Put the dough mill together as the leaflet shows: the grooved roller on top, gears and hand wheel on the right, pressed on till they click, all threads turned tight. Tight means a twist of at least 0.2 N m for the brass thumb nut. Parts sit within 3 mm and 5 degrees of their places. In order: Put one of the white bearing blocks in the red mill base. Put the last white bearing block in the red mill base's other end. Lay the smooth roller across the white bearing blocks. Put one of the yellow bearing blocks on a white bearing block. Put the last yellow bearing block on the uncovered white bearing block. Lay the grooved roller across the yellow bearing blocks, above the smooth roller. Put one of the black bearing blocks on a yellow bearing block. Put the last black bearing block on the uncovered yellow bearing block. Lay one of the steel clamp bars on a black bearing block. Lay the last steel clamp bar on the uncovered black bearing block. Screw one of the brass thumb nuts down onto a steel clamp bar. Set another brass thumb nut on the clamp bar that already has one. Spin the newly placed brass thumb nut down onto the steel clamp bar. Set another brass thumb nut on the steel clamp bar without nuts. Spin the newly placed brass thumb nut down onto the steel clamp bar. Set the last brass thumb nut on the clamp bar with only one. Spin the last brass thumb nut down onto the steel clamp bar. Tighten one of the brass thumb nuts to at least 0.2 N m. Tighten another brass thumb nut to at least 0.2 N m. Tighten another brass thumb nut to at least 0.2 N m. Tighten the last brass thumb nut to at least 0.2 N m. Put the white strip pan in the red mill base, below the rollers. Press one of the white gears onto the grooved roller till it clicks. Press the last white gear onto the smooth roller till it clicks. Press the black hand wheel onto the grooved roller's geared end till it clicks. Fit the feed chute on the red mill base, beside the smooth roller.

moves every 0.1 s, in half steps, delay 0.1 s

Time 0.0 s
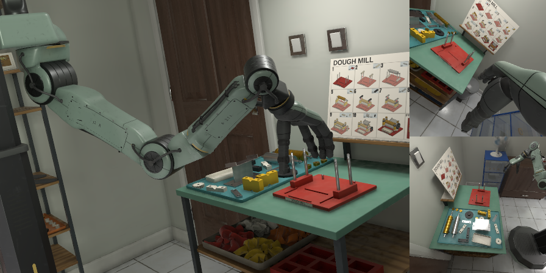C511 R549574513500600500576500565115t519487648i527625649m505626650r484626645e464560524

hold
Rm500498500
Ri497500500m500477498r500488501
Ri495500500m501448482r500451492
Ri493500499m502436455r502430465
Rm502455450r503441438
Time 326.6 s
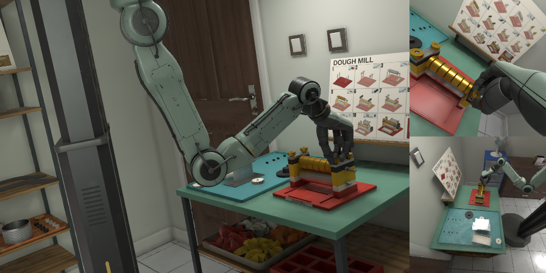C511 R587595577499600501588500548016t516539648i531574649m508575649r487548575e487576541

R500500500500572500500t510535486i497484494r500501497
R500500498500572500500t512533487i498486495r500501497
R500498498498568500500t513529490i498489496m499483493r500501497
R502498496498542500500t513526490r500501497
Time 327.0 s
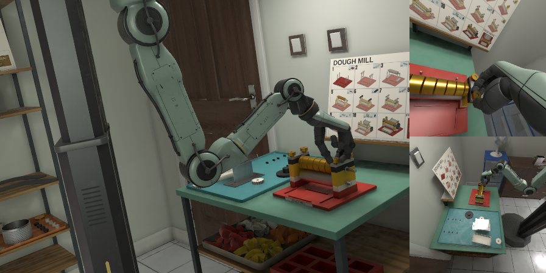C511 R587595578500600501600500503014t513541647i531571649m508576650r487549571e485576543

R502498496498516500500t514526490
Rt515524492i497491497m499484493r500501498
hold
R500498496500506502500t515522492i497492497m499485493r500501499
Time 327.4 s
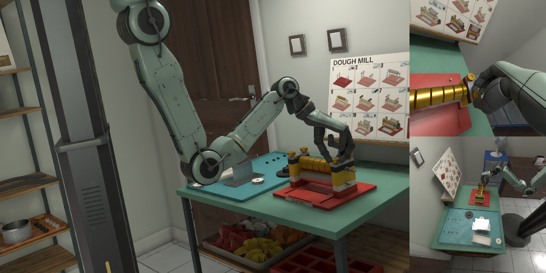C511 R587595578500600500599500484014t513540647i532571649m508576650r487551568e486576545

R500500496500534502500t515522493
R502500496500562502500t514521493i497492497
R500500496500566500500t509515496i498495498m499490496
R500498496498540500500t502504499i500499500m500498499
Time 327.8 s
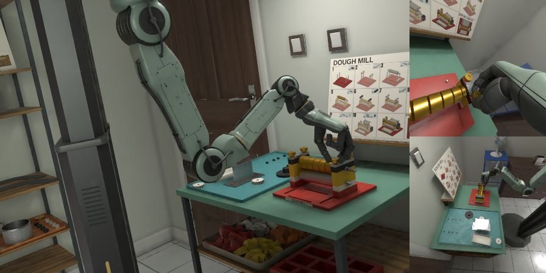C511 R587595578500600501590500456015t515539648i532571649m508576650r487551567e491574550

R499498494498516502500t500501500i500501500m501500500
Rt502500500i500502500m501500500
Rm500501500
Rt501500499i499500500
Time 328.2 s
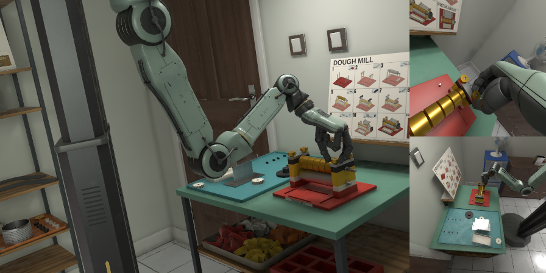C511 R587594577500600500584500446020t515537648i532574650m509577650r487551567e492574551

Rt500498499i499502500m499504500
Rt502494500i499506500m500505500r500498505
R500500500t504494501i499507500m500503500r500499506
Rt504496501r500499508
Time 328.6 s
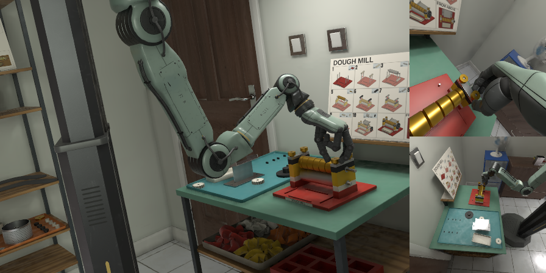C511 R587594577500600500584500445028t516533648i531578650m508581650r487550570e492574551

Ri500502501r500499507
Rt501500500r500499506
Ri500499500
hold
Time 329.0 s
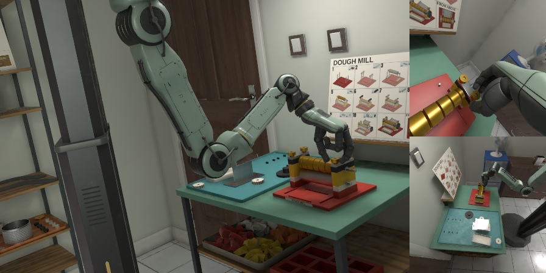C511 R587594577500600500584500446032t519531648i531582650m508582650r487549579e492574551

hold
R500478500t500502500i500497500m500497500
R500452502500498500500t500504500i500495500m500494500
R494430513500496500500t500504500i500495500
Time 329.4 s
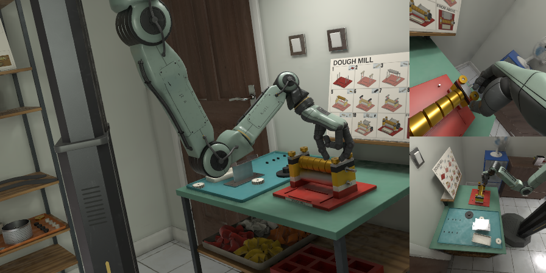C511 R587591577500600500584500446029t519532648i531579650m508580650r487549579e493573551

R485424528500492500500t500504500i500495500m500495500
R468452557500486502500t500504500
R455488581500480502500
R450512591500476500500i499498499m500498499
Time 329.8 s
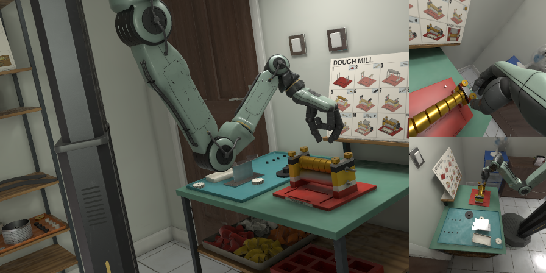C511 R580579589500600500589500455017t519537648i531573650m508574650r487549579e495571557

R449520593500476500500t501508498i499495499m499495498r500500498
R449522593502476500500t500501500i500501500m499500500r500499500
R449522593502476500500t500503499i500499500m500499500
R448522591502476500500t500497501i501503501m501502501
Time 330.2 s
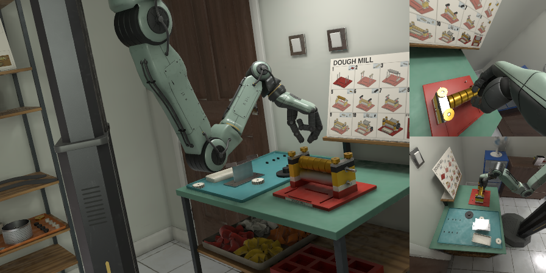C511 R569583609501600499596499472012t520541648i530572650m508572649r487548579e489572561

R448522591502476502500t500498501r500500501
R449522593502476502500
R449522593502478500500m500501500
R449520593502478500500
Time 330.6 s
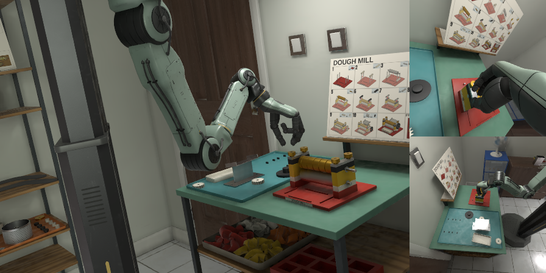C511 R559588627500600499599500487015t520539649i531573650m509573650r487548580e486572564

R450520591502476500500
R450520591502476500500
R450520591502476500500
R449520593502476500500
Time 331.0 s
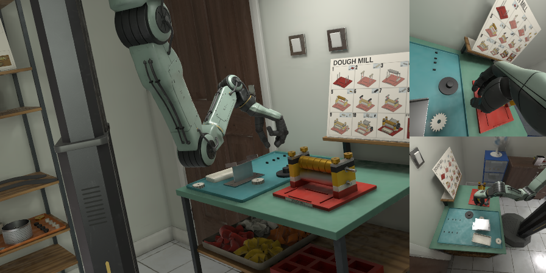C511 R548592647501600499600500505016t520539649i531573650m509573650r487548580e483570570

R449522593502476500500
R449520593502476500500
R450520591502476500500
R449520593504476500500
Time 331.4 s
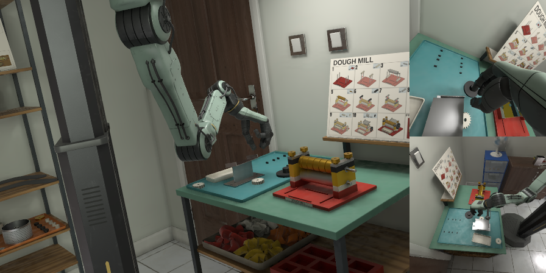C511 R535597670501600499597499525016t520539649i531573650m508573650r487548580e481566581

R449520593504476500500
R450522591502476500500
R452528587502478500500
R460546574504482500500
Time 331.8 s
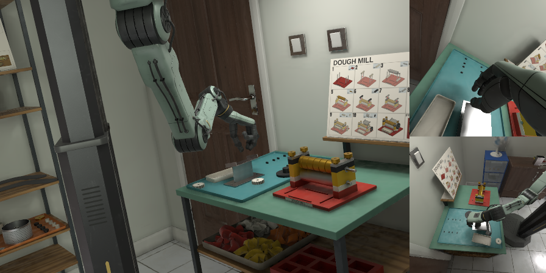C511 R524603690501600499591500542016t520539649i531573650m508573650r487548580e478561591

R470562557504486500500
R482560532502490500500
R492550513
R500528502
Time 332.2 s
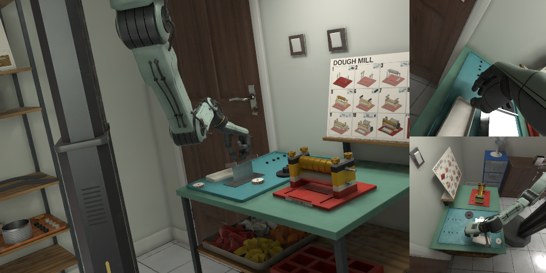C511 R519615698501600500588500548016t520539649i531573650m508573650r487548580e477558595

hold
hold
R500500500502500500500
hold
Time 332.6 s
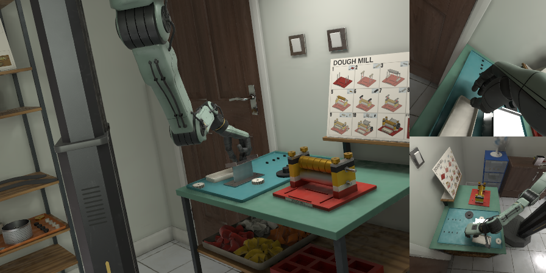C511 R519616698501600501588499548016t520539649i531573650m508573650r487548580e477558595

hold
hold
R498516498500498498500
R494534495
R494540495500498500500
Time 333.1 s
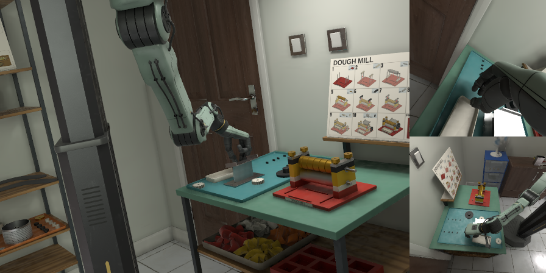C511 R519619698501600501587498549016t520539649i531573650m508573650r487548580e477559594

R496534498500498500500
R498520498
hold
hold
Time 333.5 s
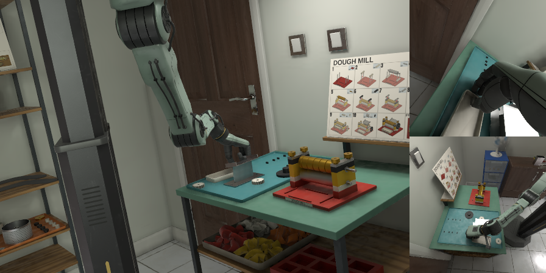C511 R518624698501600501587498550016t520539649i531573650m508573650r487548580e477559594

Rt500502500i500497500m500498500
Rt500505500i500494500m500495500
Rt500505500i500494500
Rt500505500i499493500m500495500
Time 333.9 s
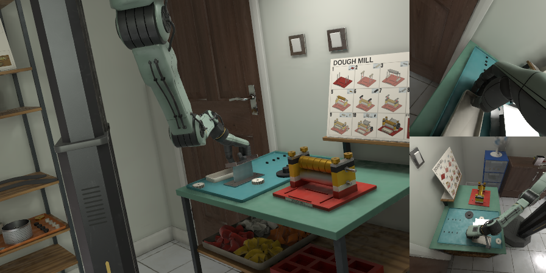C511 R518624698501600501587498550007t520543649i531569650m509569650r487548580e477559594

Rt500505500i499493500m500495500
Rt500505500i500495499m500495500
Rt500501500m500498500
Rt500504498i499496498m499499499r500500499
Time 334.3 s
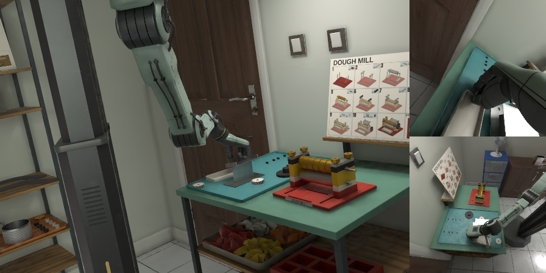C511 R518624698501600501587498550000t520545649i531564651m509565650r487548580e477559594

Rt501508497i498494498m499498498r500500497
Rt501511496i498493498m499497498r500500496
Rr500500496
R502500500500498500500r500500496
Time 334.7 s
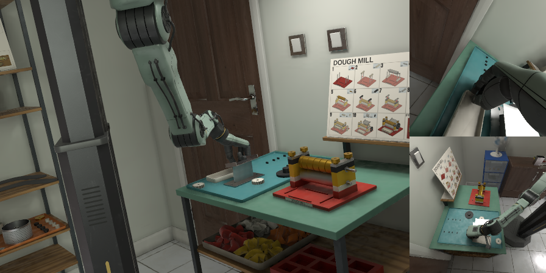C511 R518625698501600501587498550000t519546648i531563651m508565649r487548576e477559594

R505500507500490500500r500500497
R511500513500482500500r500500497
R512498517500478500500r500501497
R514498520500478500500
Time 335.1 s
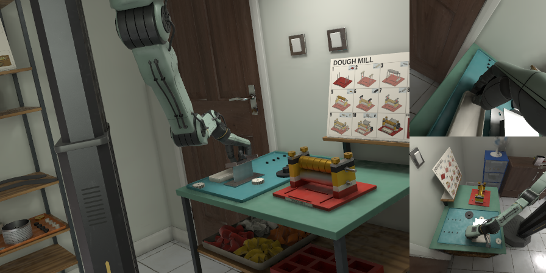C511 R519625700501600501582498558000t519546648i531563650m508565649r487548572e478559594

R514500520502476500500m500496498r500501497
R512500517502476500500
R512498517500476500500
R512498517500476500500r500502498
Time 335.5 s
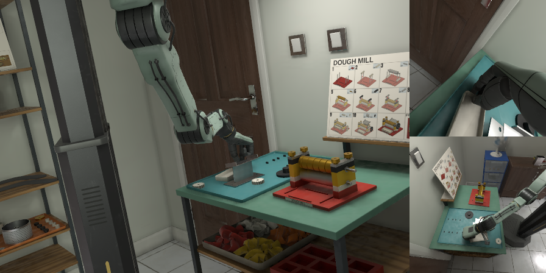C511 R522624704501600501570498571000t519546648i531563650m508565649r487549569e481557596

R512500517502478500500
R512500515502482500500t501508498i499496499m500497499r500501499
R507498509500488500500t500503499i500498499m500499499r500499501
Rt500499500i500500499m500501500r500498501
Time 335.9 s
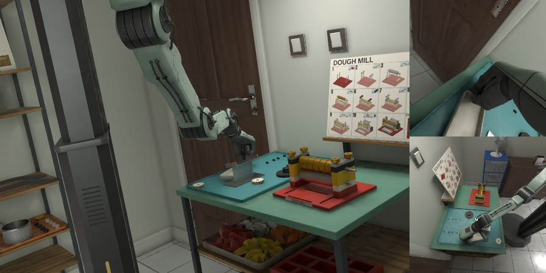C511 R525624708501600501558498582000t519546649i531563651m508565649r487551568e485554598

hold
Rt500499500i499501500m500502500
Rm500502500
Rt500497500i500503500m500504500
Rm500502500
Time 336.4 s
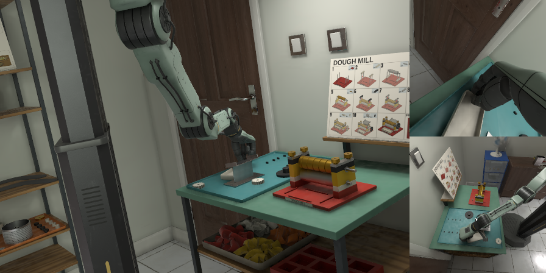C511 R525624708501600501557498582003t519544649i530565650m508567649r487549568e485554598

Rt500498500r500500502
Rt500501500i500504500m500501501r500499506
Rt500501500i500503500r500499507
Rr500499507
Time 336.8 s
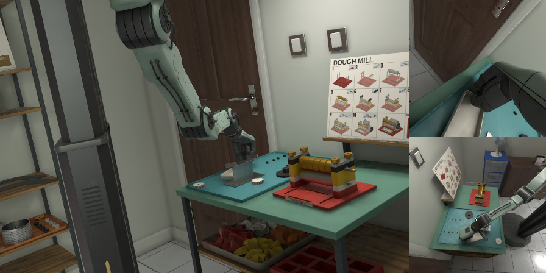C511 R525624708501600501557498582008t519542649i531569650m508569650r487549572e485554598

Rr500500505
hold
Rr500500502
R500496500
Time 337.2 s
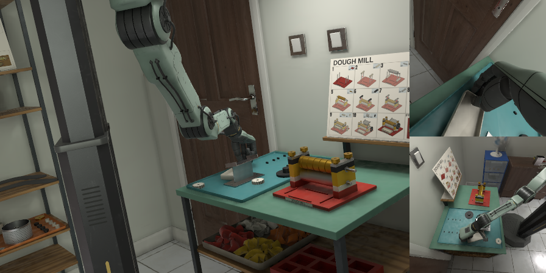C511 R525624708501600501557498582009t519542649i531570650m508570650r487548579e485554598

R500478500r500500501
R500458498500498500500
R499444494500486500500
R499440488500470500500t500499500m500501500
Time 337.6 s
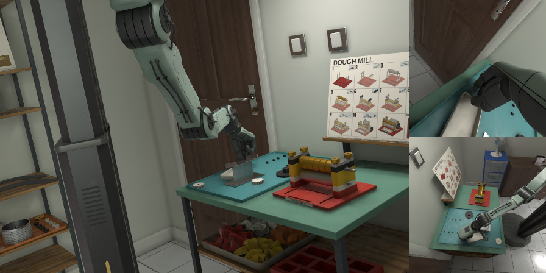C511 R525618707501600502556498583009t519542649i531570650m508570650r487548580e485556596

R500450484500456500500
R500466482500448502500i500501500
R500474480500442502500m500501500
R500474480500440500500
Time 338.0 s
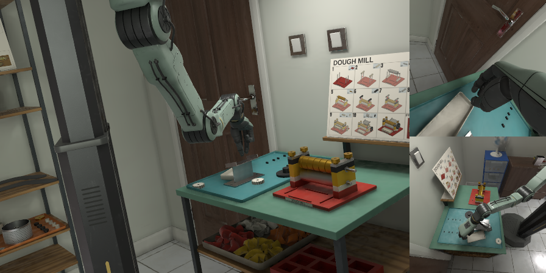C511 R525608704501600502525498597010t519541649i531571650m508571650r487548580e490557592

R500472480500440502500t500499500i500501500m500501500
R498472478498440502500
R500472478498440502500i500501500m500501500
R500472480500440502500
